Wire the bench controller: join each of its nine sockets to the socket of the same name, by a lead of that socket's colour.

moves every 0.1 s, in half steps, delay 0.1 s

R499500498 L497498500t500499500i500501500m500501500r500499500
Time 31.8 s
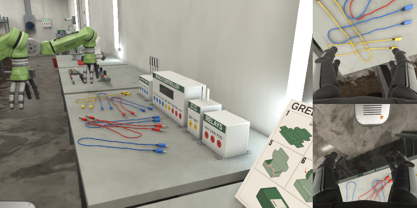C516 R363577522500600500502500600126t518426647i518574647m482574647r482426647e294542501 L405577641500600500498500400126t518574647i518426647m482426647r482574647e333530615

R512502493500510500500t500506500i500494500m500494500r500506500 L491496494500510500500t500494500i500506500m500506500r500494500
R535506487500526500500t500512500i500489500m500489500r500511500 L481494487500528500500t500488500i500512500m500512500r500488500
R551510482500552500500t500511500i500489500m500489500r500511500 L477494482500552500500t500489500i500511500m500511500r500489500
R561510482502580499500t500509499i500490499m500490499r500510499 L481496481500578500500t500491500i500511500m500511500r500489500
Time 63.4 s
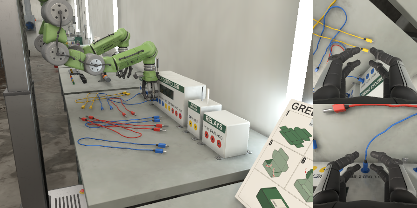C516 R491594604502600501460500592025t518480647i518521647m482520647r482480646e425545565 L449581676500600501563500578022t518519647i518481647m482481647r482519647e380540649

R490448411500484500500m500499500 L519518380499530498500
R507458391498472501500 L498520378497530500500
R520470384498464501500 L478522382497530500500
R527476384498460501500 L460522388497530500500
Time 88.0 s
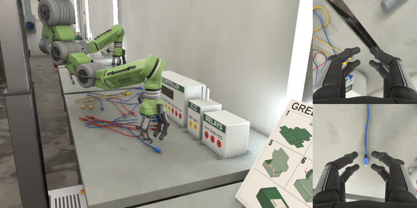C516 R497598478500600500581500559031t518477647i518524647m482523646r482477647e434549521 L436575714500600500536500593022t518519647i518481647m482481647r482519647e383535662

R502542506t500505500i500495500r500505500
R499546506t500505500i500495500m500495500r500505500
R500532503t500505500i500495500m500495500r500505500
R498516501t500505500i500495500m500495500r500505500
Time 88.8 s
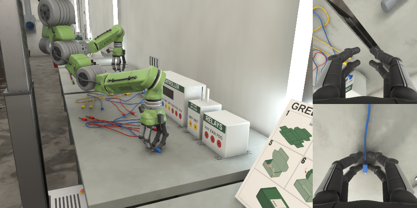C516 R497608479500600500581500559006t518490647i518512647m482514647r482487647e433552522 L436575714500600500536500593022t518519647i518481647m482481647r482519647e383535662

R498498501t500505500i500495500m500500499r500500499
Rt500505500i500495500
Rt500506500i500494500
Rt500507499i500493499
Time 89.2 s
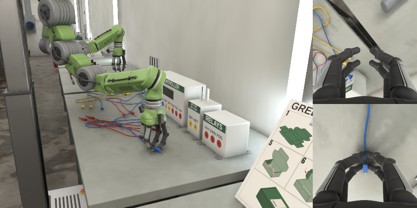C516 R497608479500600500581500559000t518494648i518509648m482514647r482487647e433552522 L436575714500600500536500593022t518519647i518481647m482481647r482519647e383535662

Rt500506497i500492496m500495498r500505498
R498498501t500514492i500480490m500483493r500517493
R498492501t500522487i500470482m500473487r500527486
R502464506t500524486i500467480m500471485r500529484
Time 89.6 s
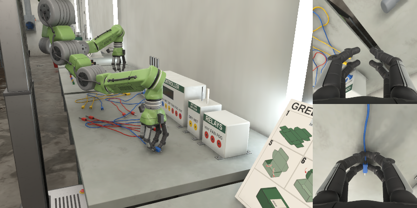C516 R497608479500600500581500559000t518495648i518508648m482513646r482489646e434552522 L436575714500600500536500593022t518519647i518481647m482481647r482519647e383535662

R505436511500498500500
R509412516500492500500
R510402517500488500500
R511400519500486500500
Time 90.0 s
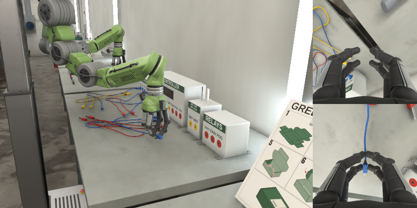C516 R499593481500600500578500562000t518495648i518508648m482512646r482489646e435548522 L436575714500600500536500593022t518519647i518481647m482481647r482519647e383535662

R513400521500486500500
R514400522501484502500
R514402527501484502500
R513408538500484500500
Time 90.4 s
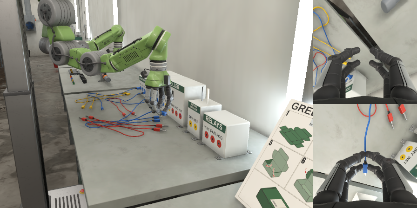C516 R502572486500600500571500570000t518495648i518508648m482512646r482489646e438537522 L436575714500600500536500593022t518519647i518481647m482481647r482519647e383535662

R509424553500484500500
R499466570500484500500
R490510584501484502500
R485542588501484502500
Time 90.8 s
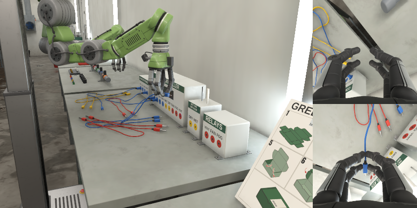C516 R504561498501600500562500578000t518495648i518508648m482512646r482489646e439526527 L436575714500600500536500593022t518519647i518481647m482481647r482519647e383535662

R484554583500484500500
R482558580500484500500
R482556580501484502500
R480554581501484502500
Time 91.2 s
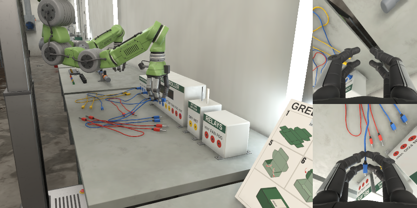C516 R501573516500600499552501585000t518495648i518508648m482512646r482489646e432536536 L436575714500600500536500593022t518519647i518481647m482481647r482519647e383535662

R480550584502484499500
R478542588502484499500
R473532589501484502500
R468520592501484502500
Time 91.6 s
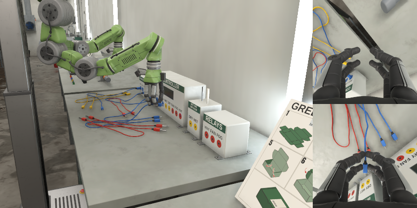C516 R497583535500600499542501591000t518495648i518508648m482512646r482489646e425546543 L436575714500600500536500593022t518519647i518481647m482481647r482519647e383535662

R467510594502484499500
R464506593502484499500
R464504593501484502500
R464502593501484502500
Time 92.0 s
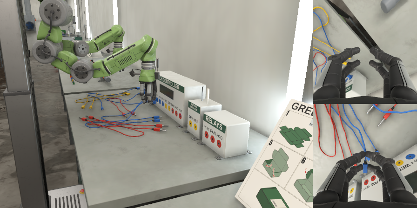C516 R490585555500600499531501595000t518495648i518508648m482512646r482489646e418549549 L436575714500600500536500593022t518519647i518481647m482481647r482519647e383535662

R464500593503484500500
R463500591503482500500
R463500591501484502500
R463500591501484502500
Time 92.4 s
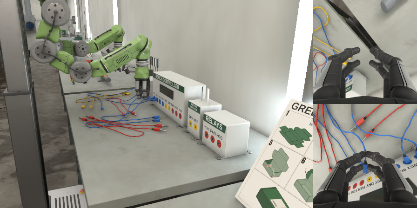C516 R482586575500600499519501598000t518495648i518508648m482512646r482489646e414550553 L436575714500600500536500593022t518519647i518481647m482481647r482519647e383535662

R460498591503484500500
R458496588502484499500
R456496589502484499500
R455496587501484502500
